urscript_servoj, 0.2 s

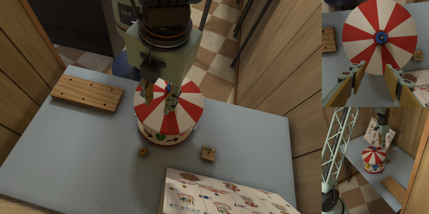R joints -24 36 101 0 43 37, 730 316 278, -1 0 -100, 23 97 0, 50. Torso joints 150. Camera 994 367 733, -48 -8 -88, -25 97 5
servoj([-0.4223, 0.6349, 1.7679, 0.0054, 0.7488, 0.6541])
rq_move(183)
set_torso([0.150])

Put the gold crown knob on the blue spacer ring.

servoj([-0.3814, 0.7068, 1.6942, -0.0009, 0.7389, 0.5044])
rq_move(177)
